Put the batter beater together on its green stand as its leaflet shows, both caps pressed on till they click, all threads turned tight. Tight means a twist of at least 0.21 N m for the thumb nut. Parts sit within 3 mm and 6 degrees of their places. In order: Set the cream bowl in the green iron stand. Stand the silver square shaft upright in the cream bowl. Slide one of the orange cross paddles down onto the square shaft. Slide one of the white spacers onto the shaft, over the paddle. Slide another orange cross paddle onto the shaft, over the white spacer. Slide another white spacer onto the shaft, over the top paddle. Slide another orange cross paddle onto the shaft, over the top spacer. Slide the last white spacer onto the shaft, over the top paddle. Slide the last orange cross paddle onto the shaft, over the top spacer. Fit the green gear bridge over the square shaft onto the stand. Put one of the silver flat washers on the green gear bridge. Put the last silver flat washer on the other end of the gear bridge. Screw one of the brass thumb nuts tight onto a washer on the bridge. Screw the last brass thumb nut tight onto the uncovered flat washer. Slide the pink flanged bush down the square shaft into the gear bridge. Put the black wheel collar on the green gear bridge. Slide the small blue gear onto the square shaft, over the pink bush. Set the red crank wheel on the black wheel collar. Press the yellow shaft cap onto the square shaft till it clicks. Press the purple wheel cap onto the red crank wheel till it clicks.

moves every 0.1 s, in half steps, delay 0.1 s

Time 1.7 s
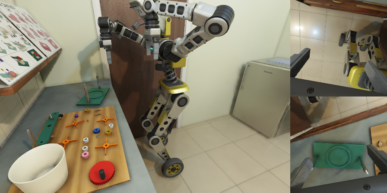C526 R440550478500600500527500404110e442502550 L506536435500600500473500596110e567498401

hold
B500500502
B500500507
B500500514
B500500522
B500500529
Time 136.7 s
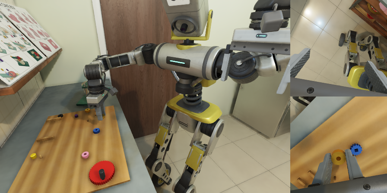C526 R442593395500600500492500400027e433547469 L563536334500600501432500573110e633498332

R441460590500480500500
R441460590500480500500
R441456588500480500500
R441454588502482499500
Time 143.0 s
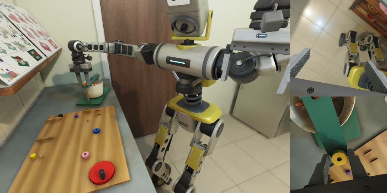C526 R406577449500600499600500507036e452533504 L563536334500600500432500573110e633498332

R500500500500390500500
R500500500500392500500
R500500500498392501500
R500500500498390501500
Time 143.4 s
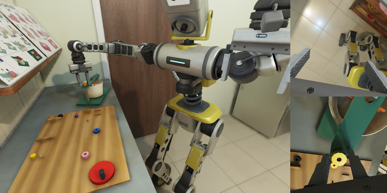C526 R406577449501600500564499576036e452533504 L563536334500600500432500573110e633498332

R500498500499390503500
R500500500501390502500
R500500500500392500500
R500500500500392500500
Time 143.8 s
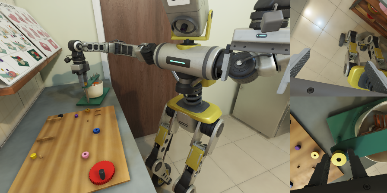C526 R406577449500600500489500599036e452533504 L563536334500600500432500573110e633498332

R500500500500390500500
R500500500500390500500
R500500500498390501500
R498500501498390501500
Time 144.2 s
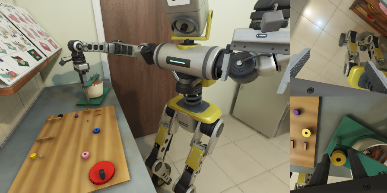C526 R406577449501600500421500561036e452533504 L563536334500600500432500573110e633498332

R500500500500392500500
R500500500500392500500
R500498500500390500500
R500498500500390500500
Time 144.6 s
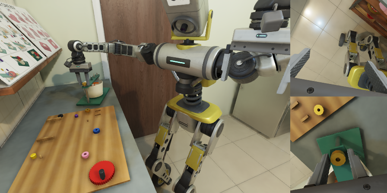C526 R406577449500600500401500485036e452533504 L563536334500600500432500573110e633498332

R500500500500390500500
R500502500498390501500
R500500500498392501500
R500500500500392500500
